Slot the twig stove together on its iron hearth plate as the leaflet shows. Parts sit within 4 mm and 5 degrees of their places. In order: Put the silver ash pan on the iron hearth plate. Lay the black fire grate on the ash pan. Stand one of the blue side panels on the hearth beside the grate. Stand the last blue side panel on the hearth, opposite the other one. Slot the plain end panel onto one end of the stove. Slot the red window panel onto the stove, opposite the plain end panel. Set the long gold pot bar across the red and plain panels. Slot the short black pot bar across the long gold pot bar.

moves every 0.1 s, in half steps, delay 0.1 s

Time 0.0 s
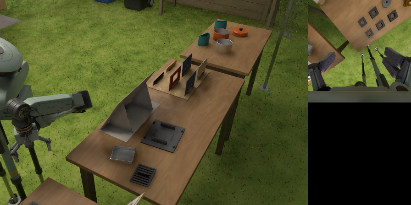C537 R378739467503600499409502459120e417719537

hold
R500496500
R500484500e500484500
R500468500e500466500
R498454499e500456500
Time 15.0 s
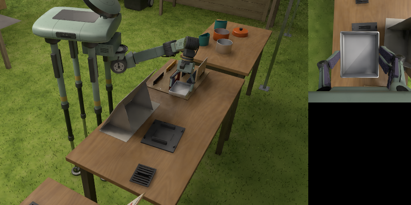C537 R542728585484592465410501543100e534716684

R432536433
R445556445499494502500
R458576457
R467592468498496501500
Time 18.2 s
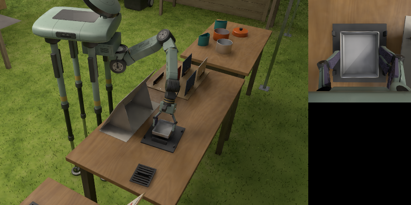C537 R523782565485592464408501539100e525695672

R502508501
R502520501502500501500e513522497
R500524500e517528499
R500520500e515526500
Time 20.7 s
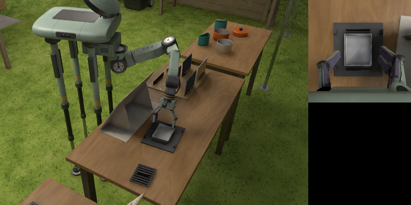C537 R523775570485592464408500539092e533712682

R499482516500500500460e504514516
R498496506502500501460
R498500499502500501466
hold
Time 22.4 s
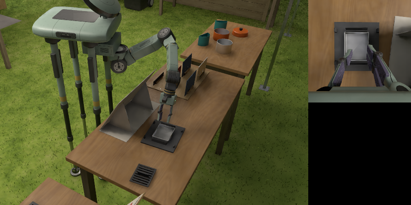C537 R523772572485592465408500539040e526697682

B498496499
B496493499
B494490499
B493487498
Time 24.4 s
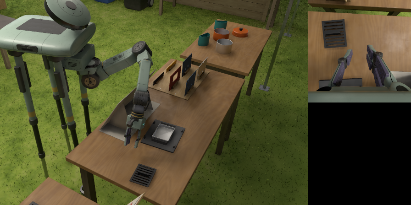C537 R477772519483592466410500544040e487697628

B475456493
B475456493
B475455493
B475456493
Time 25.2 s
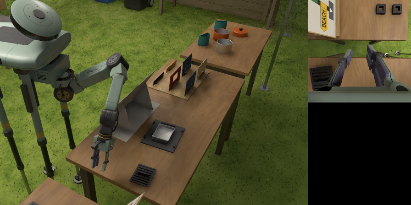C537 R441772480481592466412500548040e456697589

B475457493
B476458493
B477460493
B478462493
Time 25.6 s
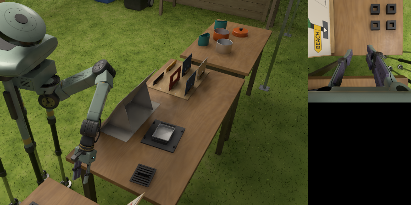C537 R421772460481592467413500550040e436697567

B478463494
B479463494
B481465495
B482468495
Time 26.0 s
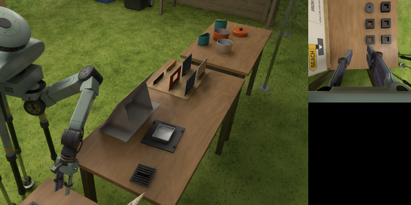C537 R405772445480592467414500552040e423697552

B483471495
B485473495
B486474496
B487477496
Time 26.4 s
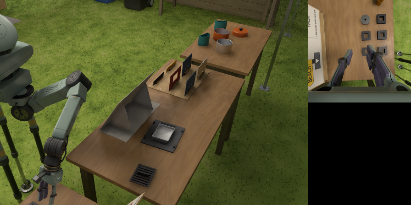C537 R392772434479592467415500553040e412697541

B488480497
B490483497
B492485498
B493487498
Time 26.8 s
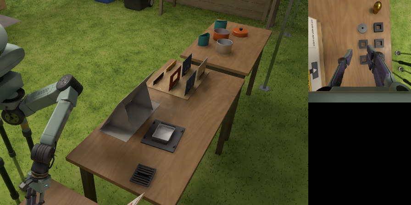C537 R384772427479592468416500554040e406697535

B495491498
B496494499
B498497500
hold
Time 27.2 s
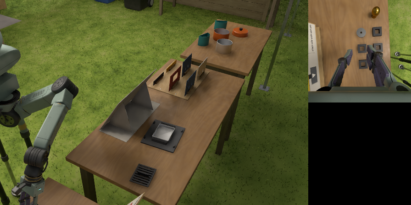C537 R380772423479592468416500554040e402697531

hold
R503468503e506508510
R508436508500498500500e513520520
R525422524500492500500e519530536
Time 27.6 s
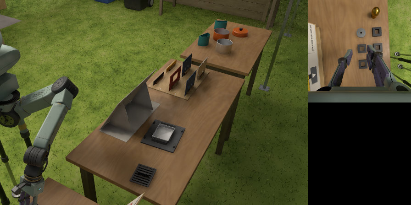C537 R380770423479592468416500554040e403698531

R543426539500488500500e524540548
R559446554502484501500e527552558
R571470566502480501500e528566564
R575492571500478500500e518560569
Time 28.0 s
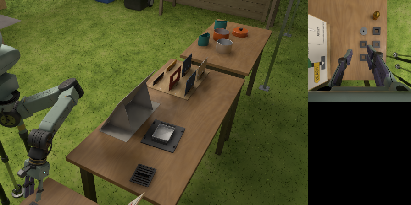C537 R391754433483592466411500545040e409710545

R579504572500478500500e504536574
R579510572502478501500
R576512569502476501500
R580516568502474499500
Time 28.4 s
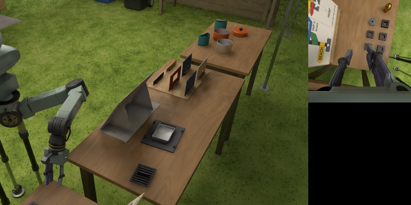C537 R406754446488592463405500532040e409715558

R583516565502472499500
R584516563500468500500
R585516561500466500500
R588516558500464500500
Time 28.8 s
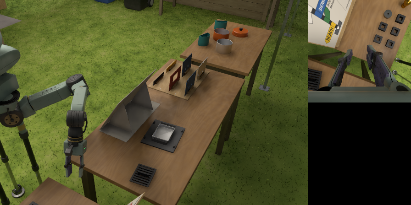C537 R426758463497592462400500507040e405717574

R587516552501462498500
R590516550502458499500
R590516548502454501500
R595518548500452500500
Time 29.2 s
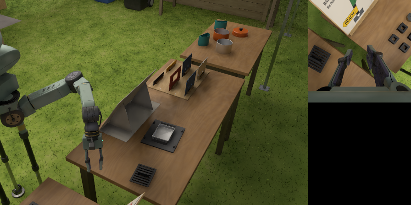C537 R446761474508593463403500476040e402717578

R594520543501450498500
R597520540501446498500
R597518534501444498500
R600520530502442501500
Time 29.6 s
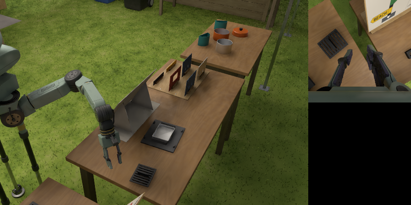C537 R464765483520593468416499445040e403716578

R600524528502440501500
R595536525501440498500
R583546521501446498500
R556550514501464498500
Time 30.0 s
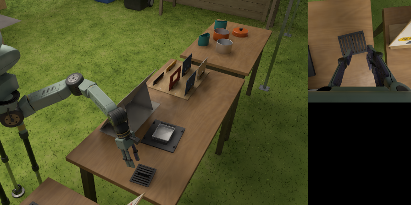C537 R486771489531593481448499414040e406716569

R527544506501482498500
R510526501
R502510499501498498500
hold
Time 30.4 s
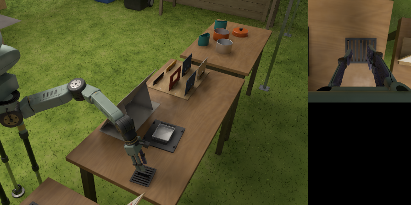C537 R494780492534593487464500407040e409720564

hold
hold
hold
R499524496
R498548491
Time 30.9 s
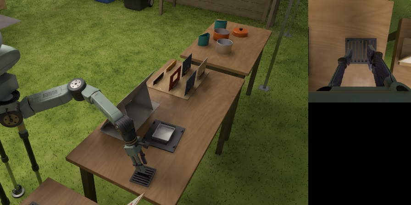C537 R494780492535593487465500406040e409721564

R500552494500502500500
R501540498
R500520500
hold
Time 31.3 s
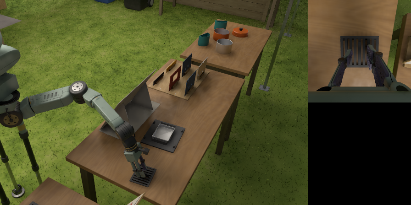C537 R494790490535593487464500407040e410724564

R499500502
R499500502500500500460
hold
hold
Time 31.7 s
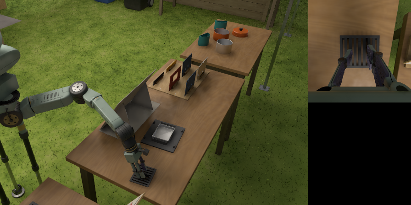C537 R494790491535593487464500407036e410725564

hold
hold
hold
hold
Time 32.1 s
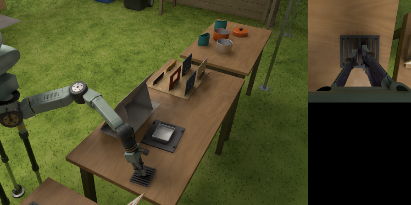C537 R494790490535593487464500407008e410725564

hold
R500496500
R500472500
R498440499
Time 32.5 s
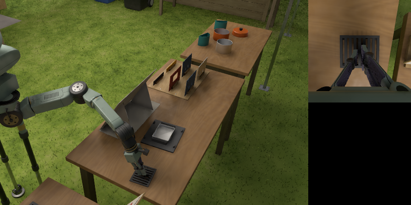C537 R494790491534593487464500407008e410725564

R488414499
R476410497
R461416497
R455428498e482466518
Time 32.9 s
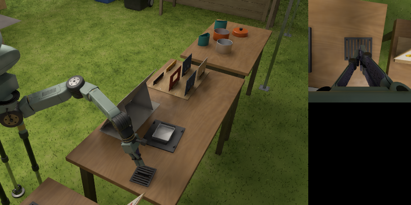C537 R489770490535593486464500407000e407714566

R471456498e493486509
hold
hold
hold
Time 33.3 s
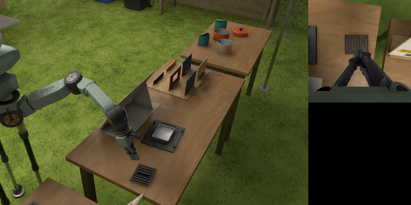C537 R485764490535593487464500407000e405712567

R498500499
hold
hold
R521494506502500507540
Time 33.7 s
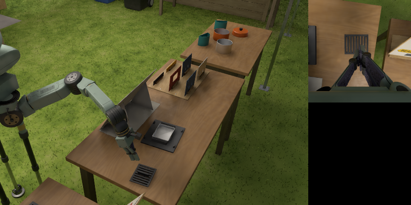C537 R485764490535593487464500407000e405712567

R541494509506500514500
R543536504506500516500
R534580497505500512500
R521586498503500505500
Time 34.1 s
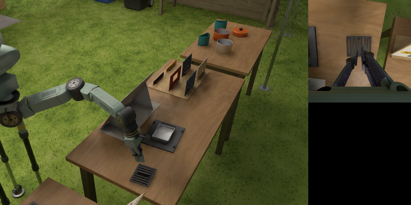C537 R492769491525596490464499407013e409716559

R509566498
R502532501500500500500
R500510500
hold
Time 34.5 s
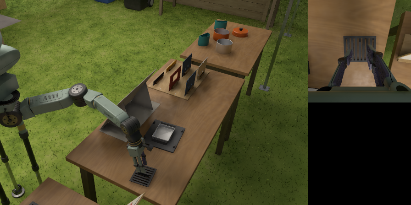C537 R494781491524597490464500407040e412723556

R500500500
R500504500
R500524500
R500546500501500498500
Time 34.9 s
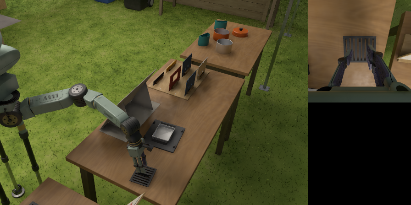C537 R494781490524597490464500407040e412723556

R500550500
R500540500
R500520500
hold
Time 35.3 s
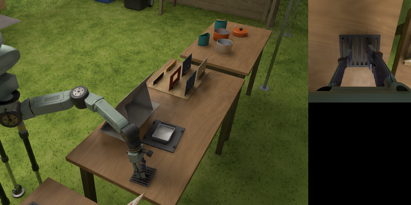C537 R494791490525597491464500407040e412727557

hold
R500500500500500500460
hold
hold
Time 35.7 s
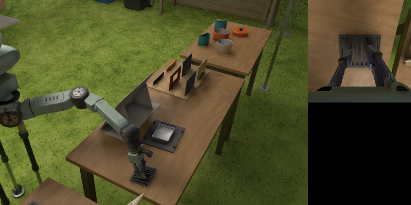C537 R494791490525596491464500407037e412728557

hold
hold
hold
hold
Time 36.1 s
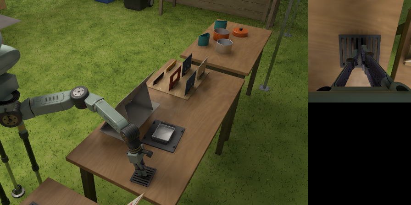C537 R494791490525596491464500407008e412728557

hold
R500496500
R500470500
R496442499
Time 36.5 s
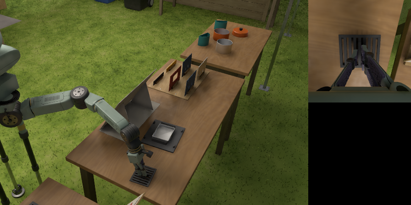C537 R494791490524597491464500407008e412728557

R479422494
R460420489
R444428486
R432434483
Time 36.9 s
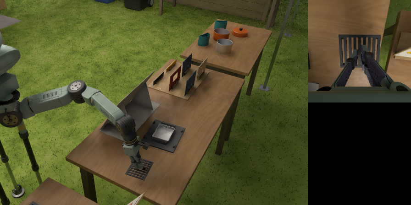C537 R487773488525596491464500407008e409717560

R426436481
R431440480e489480518
R444450484e494494513
R459464491e497500510
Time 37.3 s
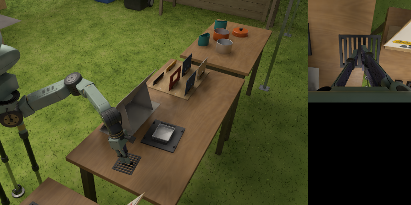C537 R472761484525596491464501407008e406711564

R478480496e501504504
Re502504501
hold
hold
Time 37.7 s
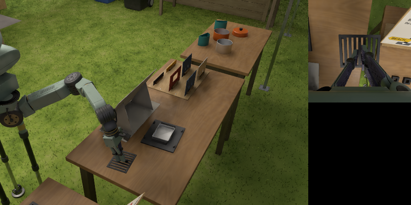C537 R469758484525597491464500407008e406712565

hold
B500501500
B501503500
B503506500
B504508500
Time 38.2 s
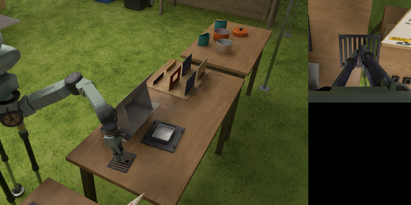C537 R470758484525597491464500407008e406712565

B505510500
B505513500
B506515500
B507517500
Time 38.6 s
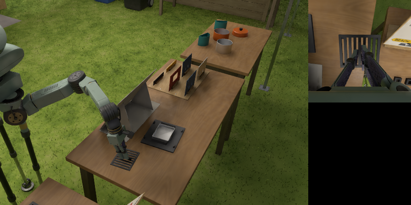C537 R473758488525597491464500407008e410712569

B509519500
B510521500
B510523500
B511526500
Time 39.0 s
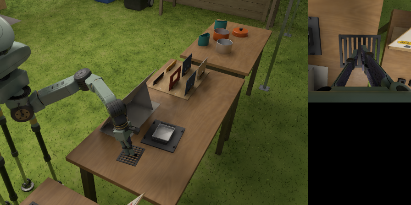C537 R480758495525597491464500407008e416712575

B512527500
B513529500
B513531500
B514533500
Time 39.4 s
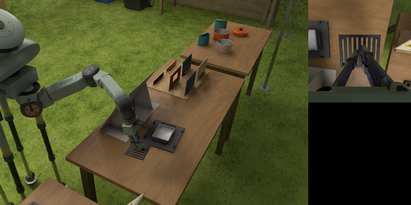C537 R490758507525597491464500407008e427712588

B515535500
B516536500
B516537500
B516538501
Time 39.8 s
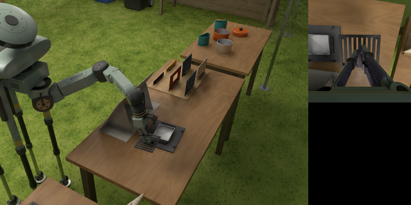C537 R502758520524597491464500407008e439712601

B517540501
B518541500
B518541500
B519543500
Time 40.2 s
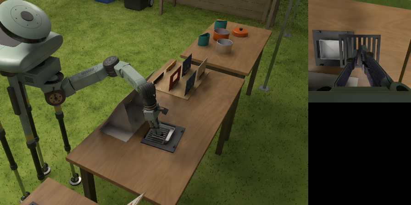C537 R515758534525597491464500407008e452712615

B520544500
B519544500
B519544500
B520546500
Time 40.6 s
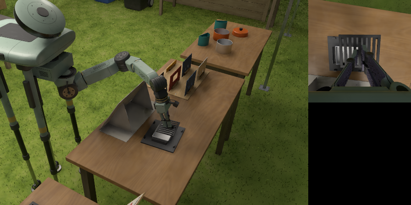C537 R529758550525597491464500407008e466712631

B520545500
B520546500
B519545500
B520546500
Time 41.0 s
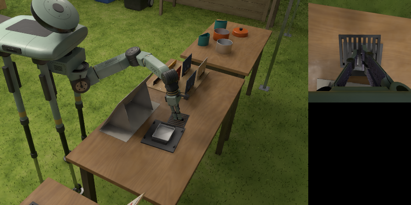C537 R542758564524597491464500407008e477712643

B520546500
B520546500
B520545500
B519544500
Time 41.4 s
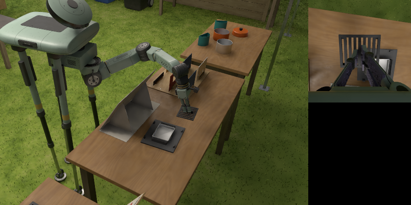C537 R557758580525597491464500407008e492712659

B519543500
B519542500
B518541501
B517541501
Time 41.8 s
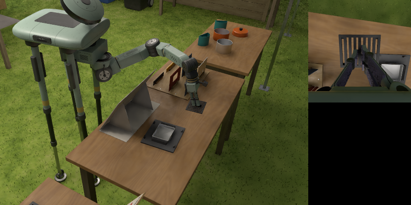C537 R573758598524597491464500407008e510712679

B517541500
B517540500
B517538500
B516536500
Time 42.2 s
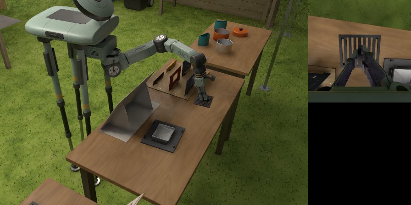C537 R584758610525597491464500407008e519712690

B515534500
B514532500
B514531500
B513530500
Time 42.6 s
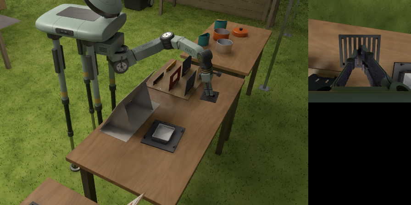C537 R595758622525597491464500407008e530712702

B512528500
B511526500
B511524500
B510522500
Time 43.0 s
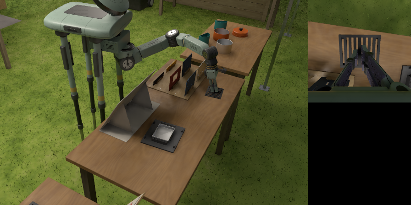C537 R604758632525597491464500407008e540712712

B508519500
B507517500
B507515500
B506513500
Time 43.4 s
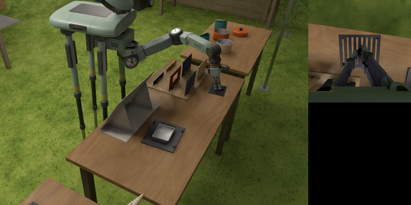C537 R611758639525597491464500407008e547712720

B505511500
B504509500
B502506500
B501504500
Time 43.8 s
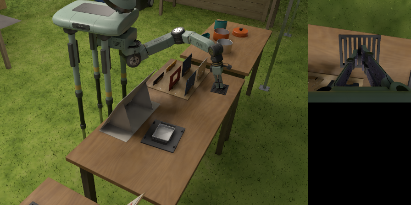C537 R614758642525597491464500407008e550712723

hold
hold
hold
R485474487e500496494
